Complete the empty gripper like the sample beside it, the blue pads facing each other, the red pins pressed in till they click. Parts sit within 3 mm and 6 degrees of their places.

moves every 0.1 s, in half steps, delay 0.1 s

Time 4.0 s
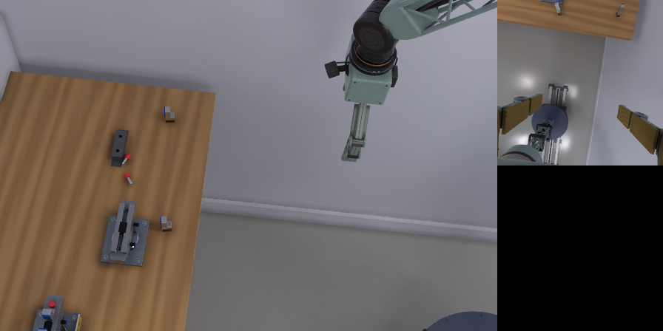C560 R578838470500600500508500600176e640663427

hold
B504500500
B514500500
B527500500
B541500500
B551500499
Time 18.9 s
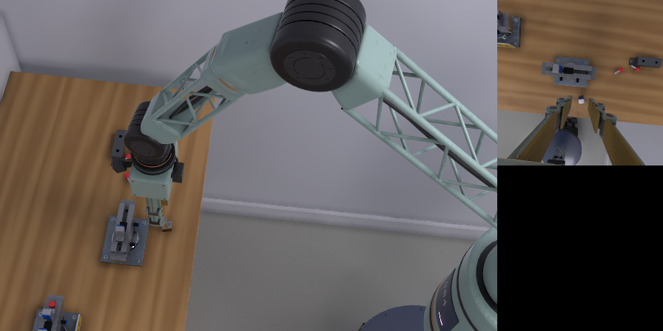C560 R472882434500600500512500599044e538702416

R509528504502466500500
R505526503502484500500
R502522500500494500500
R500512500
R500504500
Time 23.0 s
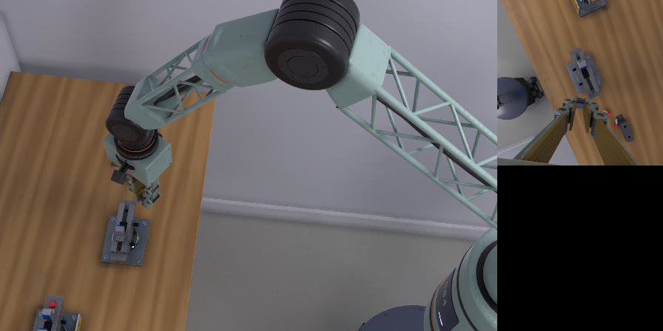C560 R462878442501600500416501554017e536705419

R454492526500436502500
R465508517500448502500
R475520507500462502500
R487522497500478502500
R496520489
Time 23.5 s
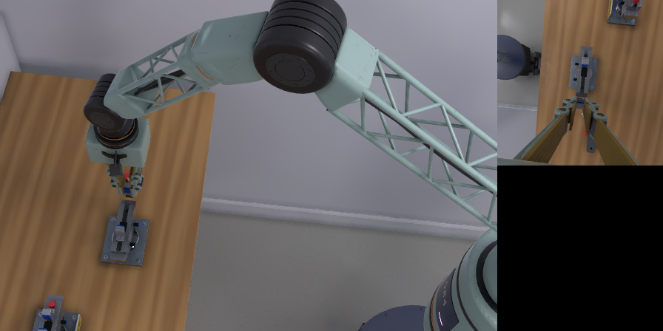C560 R453878446501600499400501509017e533711422

R498510490
R499504494
hold
hold
hold
hold
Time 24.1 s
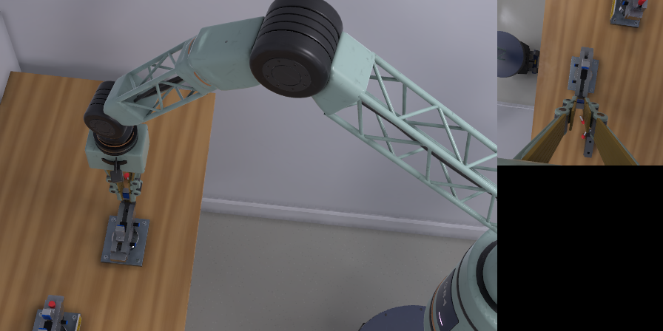C560 R452881444500600500400500508017e532712421

R500500500
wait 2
R502506498500500502500
R501512496
R501510494
R498504492
R498504490
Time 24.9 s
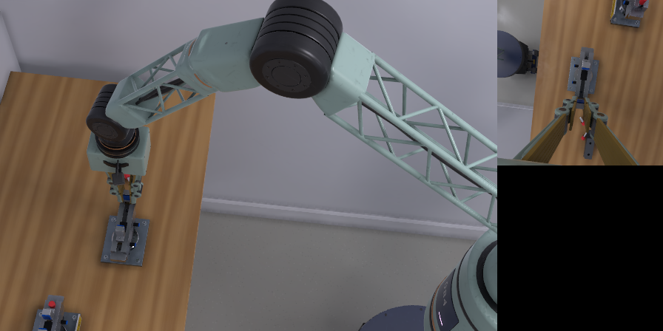C560 R452882444499600500400499508017e531713420

R497504486
R498504482
R499502476
R498502470
R497502466
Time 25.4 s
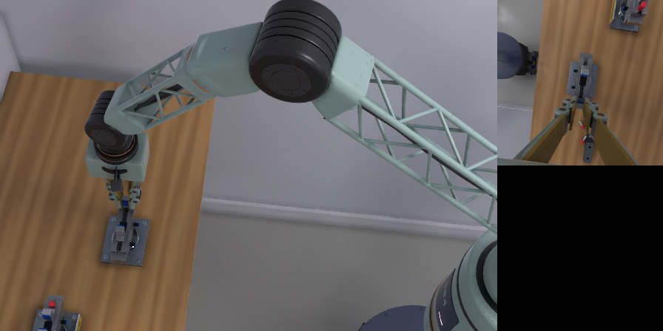C560 R452882439499600500400499508017e531712418

R497502468
R498502472
R499502478
R499502484
R500502490
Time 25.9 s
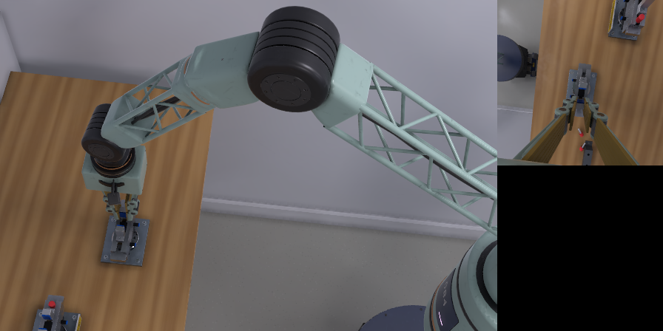C560 R451882432500600500400499508017e530711413

hold
hold
hold
R500502500500500500527
hold
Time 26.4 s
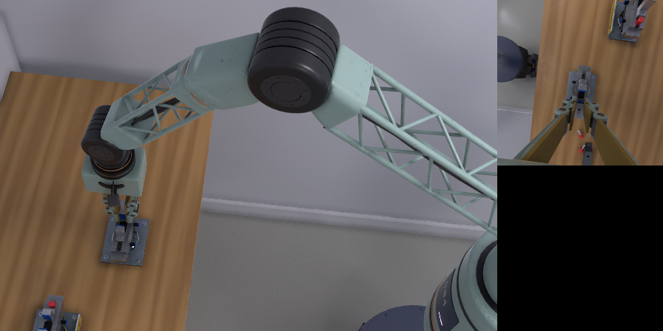C560 R451882431500600500400500508017e530711413

hold
hold
hold
hold
R500494500
R500484500
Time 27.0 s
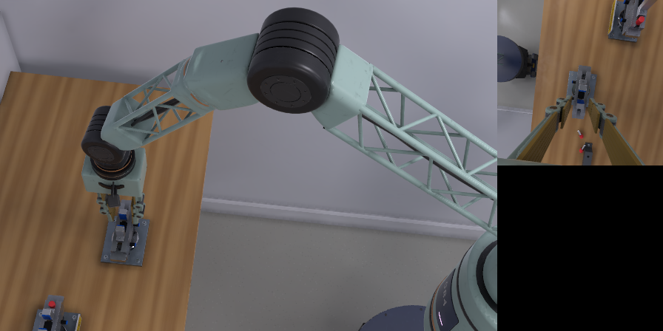C560 R451882431499600500400499508044e530711412

R499470506500498500500
R498460519500492500500
R495472544500484500500
R490502569500474498500
R487532586500466498500
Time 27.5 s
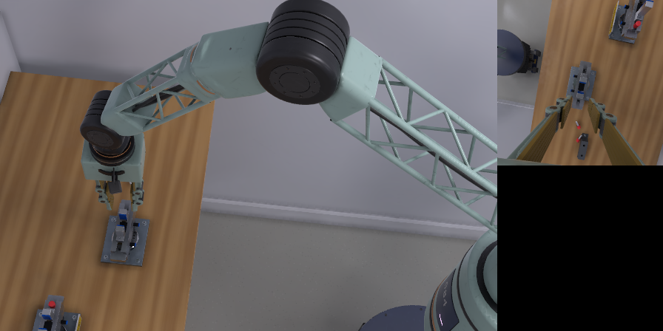C560 R451875437499600500400499500044e533708414

R486544591500464500500
R489546586500464500500
R489548586500464502500
R488552582502464502500
R491552577502466502500
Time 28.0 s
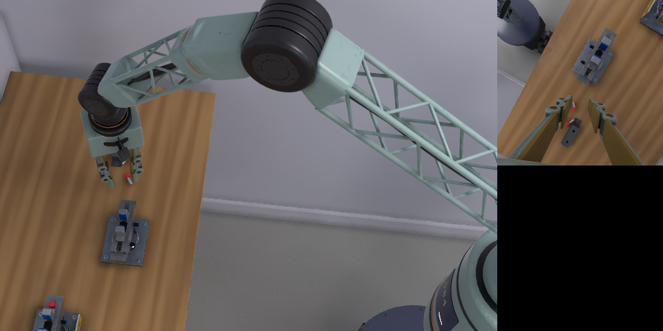C560 R448886460501600499406501467044e529721429

R491550563502470502500
R494546548503478504500
R496536529503486504500
R498526513
R499518504
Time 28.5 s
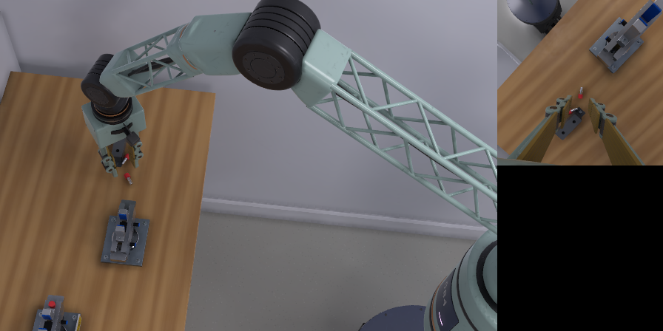C560 R446897473501600499415500448044e526734439

R500510500
hold
hold
hold
hold
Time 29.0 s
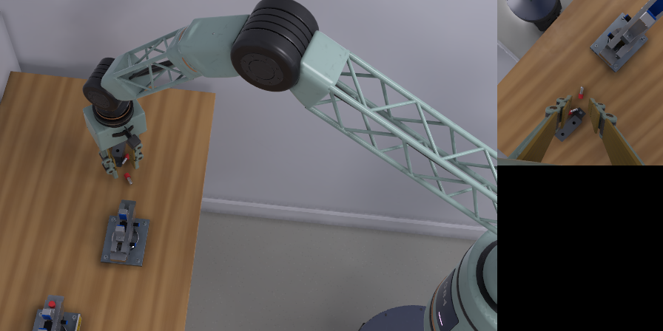C560 R446899473500600500414500448044e526735439

hold
R500508500
R500514498
R500522498
R500522498
R500520500
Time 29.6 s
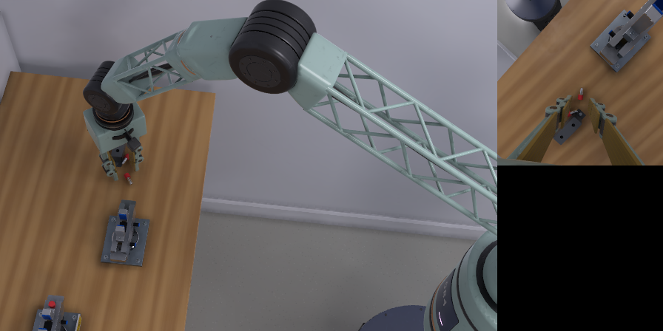C560 R446903473500600500414500448044e525737439

R500514500500498500492
R500508500
R500504500
R500502500
R500500500500500502464
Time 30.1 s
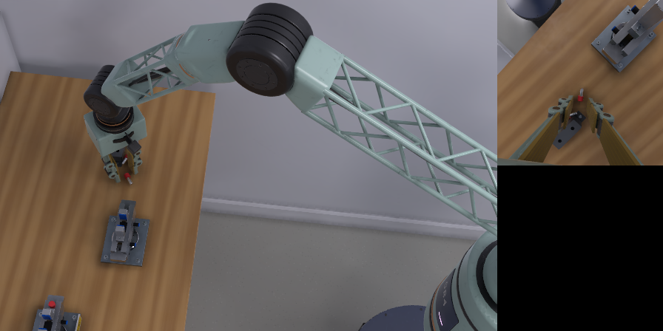C560 R446905473500600500415500448036e524739440

hold
hold
hold
hold
hold
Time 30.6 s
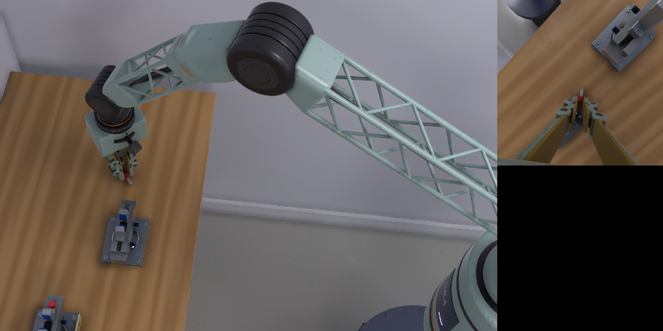C560 R446905473500600500415500448012e524739440

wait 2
R500488498
R495476497504502499500
R485464485515504503500
R472466471524506505500
R467466460532508508500
R466470454537508509500
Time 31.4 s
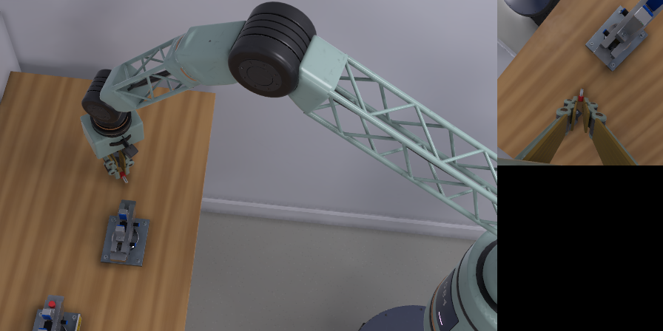C560 R443899470497600508413501450012e524733434

R467472450539508510500
R471472447537508509500
R477472446537510509500
R480474445537510509500
R484472442539508510500
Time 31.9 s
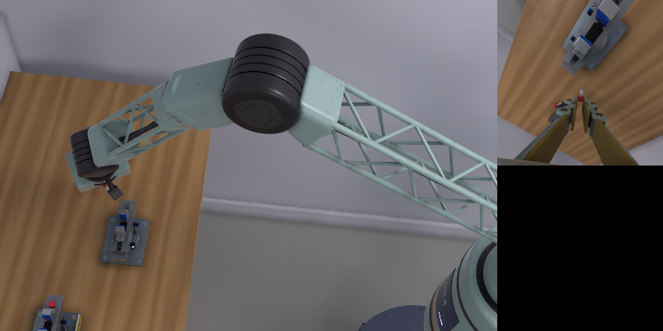C560 R435892457491593537409507458012e521726410

R485470438541508510500
R489470435541510512500
R493470434541512512500
R499474435543510512500
R503476434543510512500
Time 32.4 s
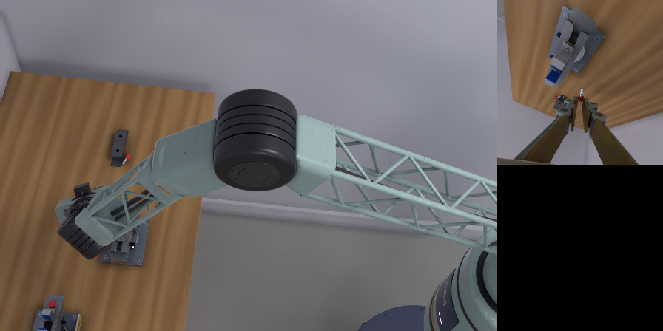C560 R432884441487575564405509469012e517728385

R507476433543510512500
R511476434543512512500
R518480437543512512500
R522482438543512512500
R529484441543510512500
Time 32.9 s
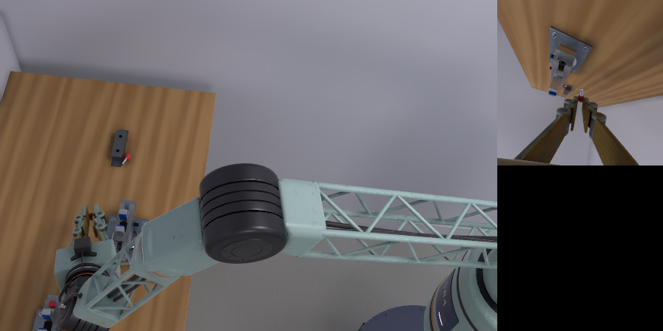C560 R434879426487551585402508480012e513741361

R536488446543510512500
R541492451543512510500
R545498460541512510500
R545502468539510510500
R540508477532508508500
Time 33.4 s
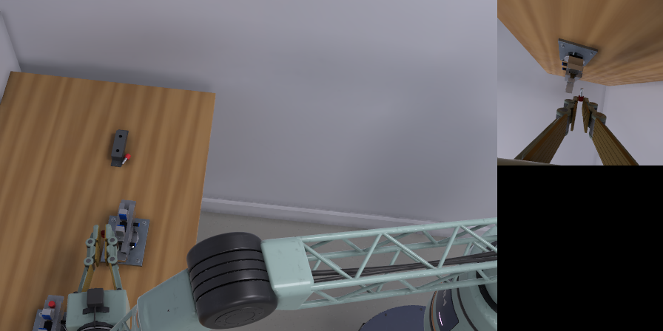C560 R443875411492517598400503491012e510760343

R530516488524506505500
R516522497
R505520503506502501500
R501514504
R500506502
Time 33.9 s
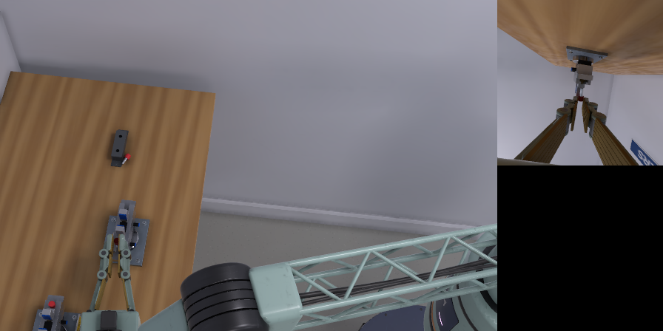C560 R450879408496500600400500496012e508776339

hold
hold
hold
hold
hold
R500508502
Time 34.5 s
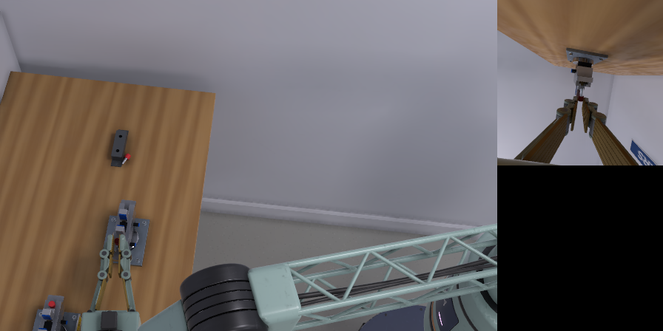C560 R450880408496500600400500496012e508776339

R500514502498502502500
R500516502
R502514500
R502514500500498500500
R500512500
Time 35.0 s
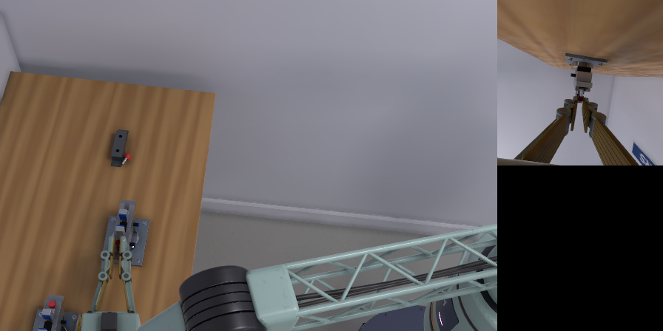C560 R450883409497500600400499497012e507779339

R500512500
R500512500
R500512500
R500512500
R500514500
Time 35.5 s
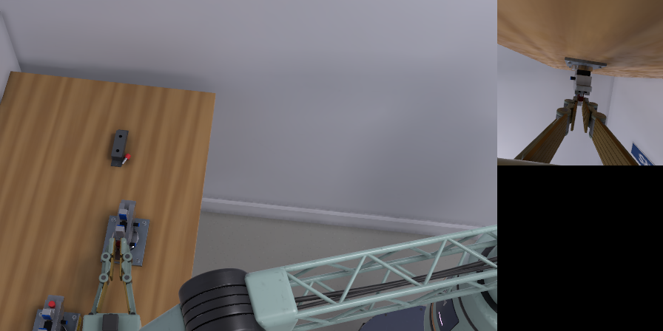C560 R450885409496499600400499496012e507782339

R500516500
hold
hold
R500504500
R500502500
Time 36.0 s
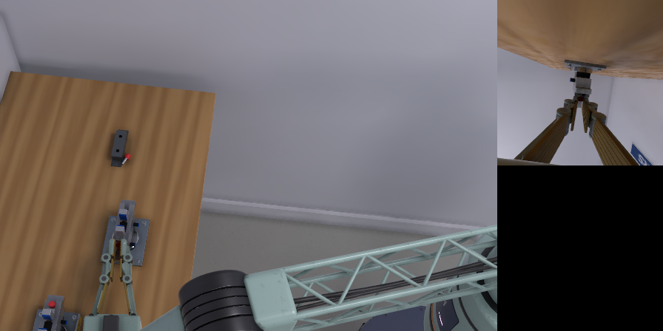C560 R450886409496499600400499496012e507783339

R500500500
hold
hold
R500500500500500500532
hold
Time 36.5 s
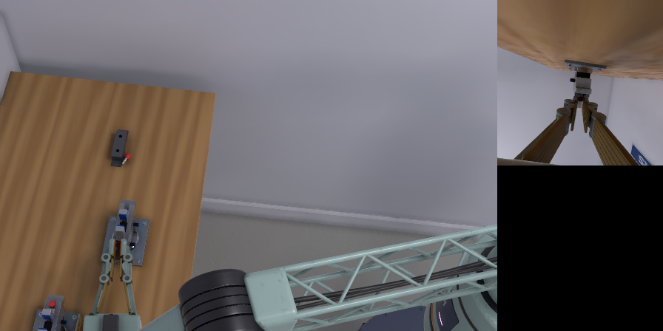C560 R450886409496500600400499496012e507782339

hold
hold
hold
hold
R500492498
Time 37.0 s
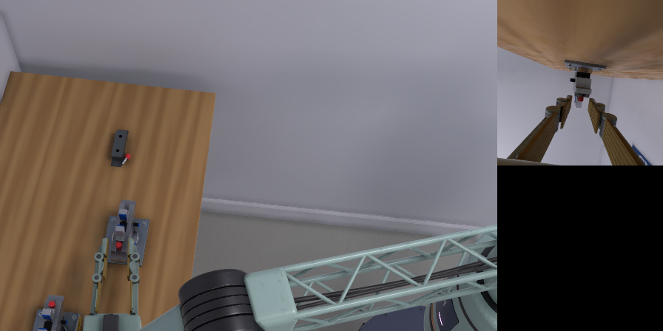C560 R450886409496500600400499496044e507782339

R499480496
R500464500495504503500
R498452509486510511500
R496448521477518519500
R494454532470524524500
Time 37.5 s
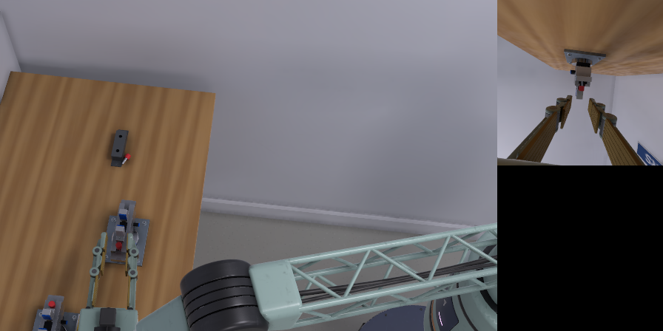C560 R450880409499504600400496499044e508774340

R494464542468526525500
R496470548468526525500
R494478550469526527500
R494482552471528526500
R495488556471528526500
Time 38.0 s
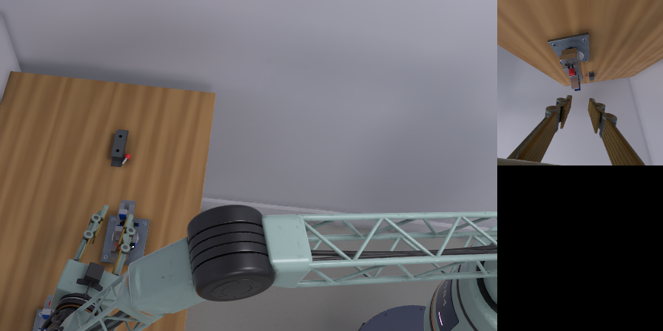C560 R448870421517533593407474527044e509754353

R495494556471528526500
R495496556471528528500
R496500558471528528500
R496502560471530528500
R498506560473530528500
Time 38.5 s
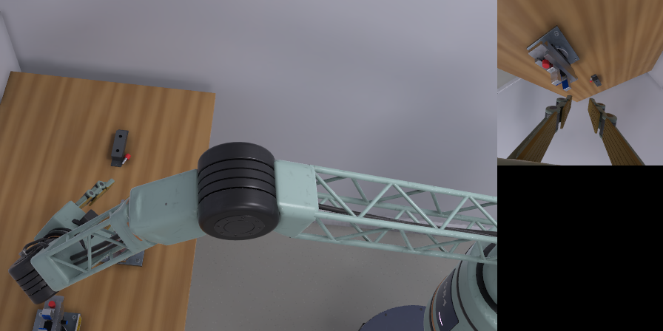C560 R447869436528560575426463557044e511741373

R498510560473530528500
R498512560473532530500
R498514562473534530500
R498516562473534530500
R500522561475534530500
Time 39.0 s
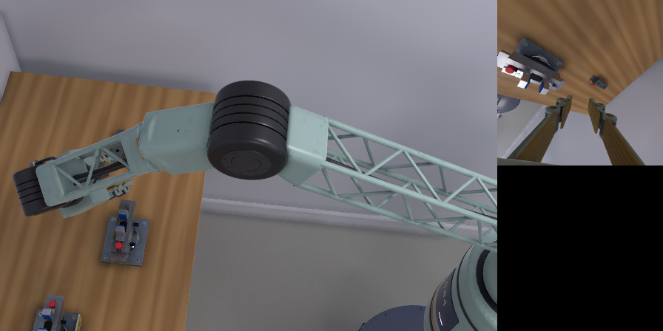C560 R447872451529581551457463583044e515733395

R500526561475536530500
R500530559475538530500
R502530561477540529500
R504536558477540529500
R503542556477542527500
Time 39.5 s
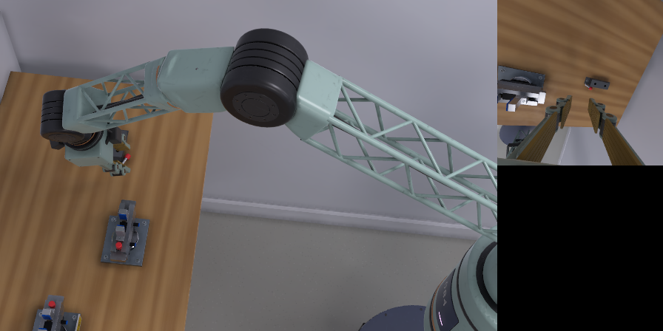C560 R447879467520594526498474597044e521730418

R503548553477544527500
R501554547479544527500
R504554538481540524500
R504552528484536520500
R505546515489526515500
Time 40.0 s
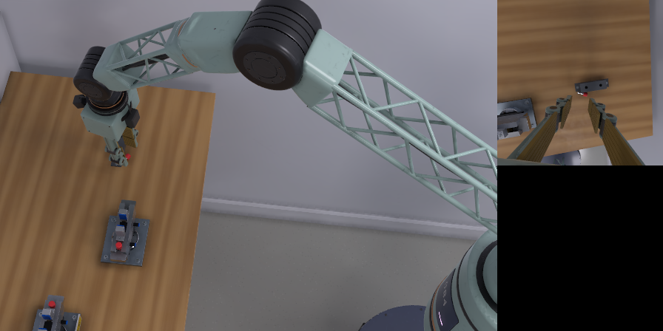C560 R447891479507600506535492593044e527733438

R503538505494512509500
R502526500
R500514500
R500506498500500500500
hold
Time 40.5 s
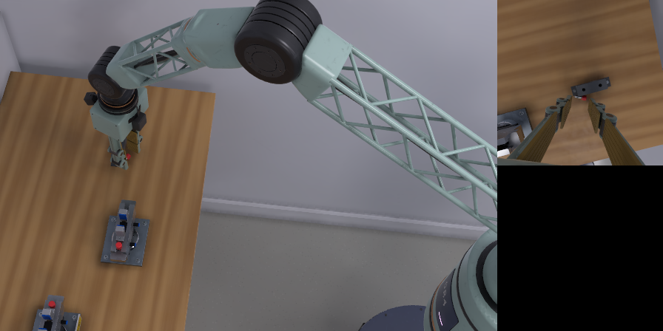C560 R448899481500600500546500589044e527736444

hold
R502500500
hold
R500504500
R500510500
R500514500
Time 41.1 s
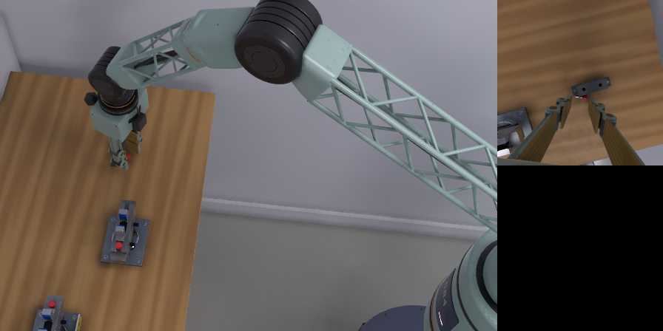C560 R448900481500600500547500589044e527736444

R502518500
R502518500
R500516500
R498510500500500502496
hold
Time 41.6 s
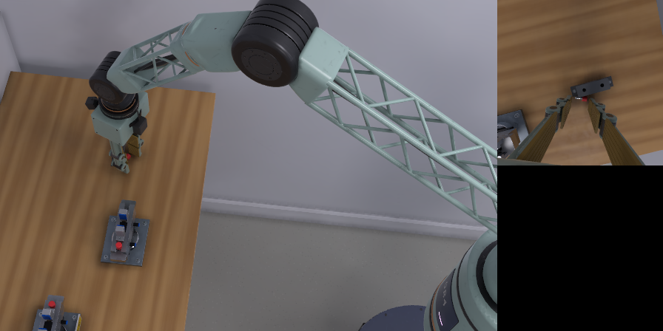C560 R448904481500600500547500589044e526739444

R500502500
hold
hold
R502500500500500500488
hold
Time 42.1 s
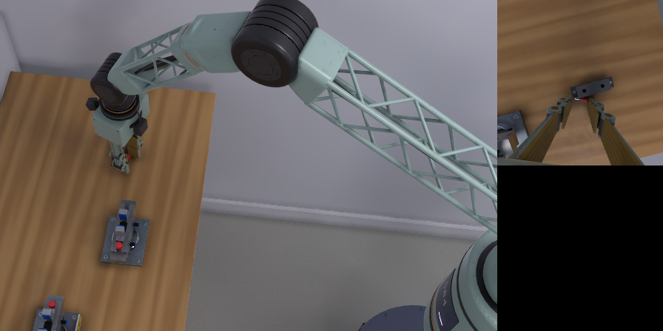C560 R448905481500600500547500589040e526739445

R500500500
hold
R500500500500500500495
R500500500
hold
hold
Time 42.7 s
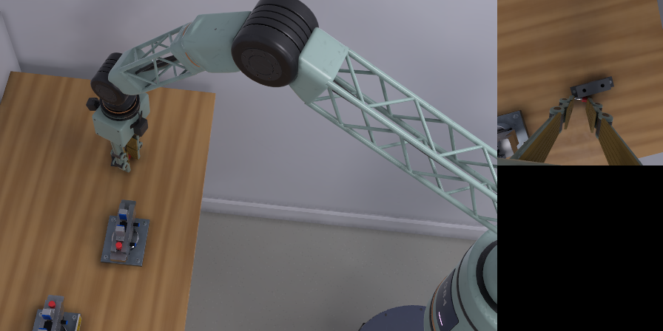C560 R448905481499600500547500589032e526739445

R502492500500504500500
R504484497500508500500
R511486494500522500500
R519494492500536498500
R524500489498544498500
R524500489498546498500
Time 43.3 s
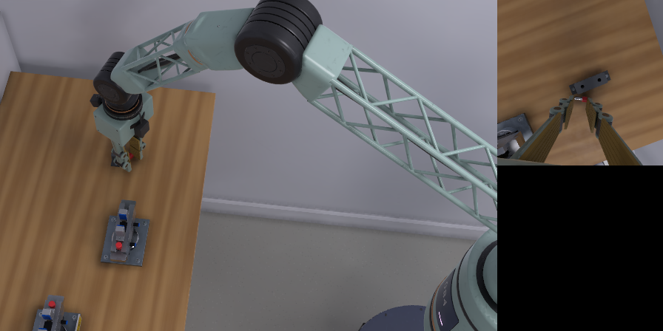C560 R450902480499600500560500580032e528736444

R520502490500538498500
R515506493500528498500
R507510496500516498500
R504512499
R500510500
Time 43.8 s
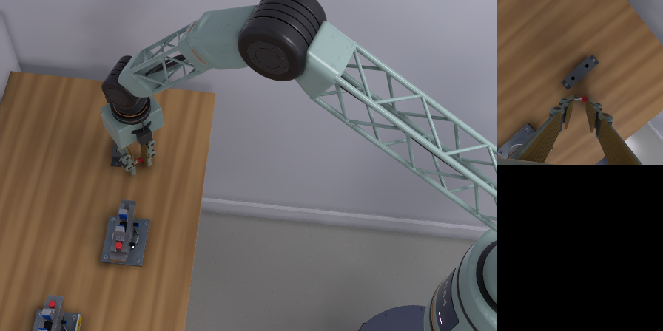C560 R455903478500600500581500559032e529733444

hold
R500500500500500502500
R500500500
hold
R500500500500500500512
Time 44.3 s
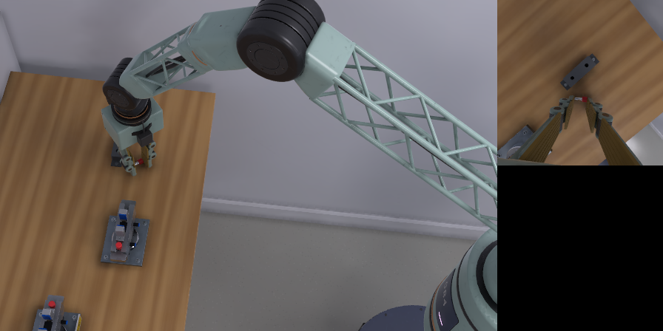C560 R455905478500600500581500558032e528734444

hold
hold
hold
R500498500
R500488500
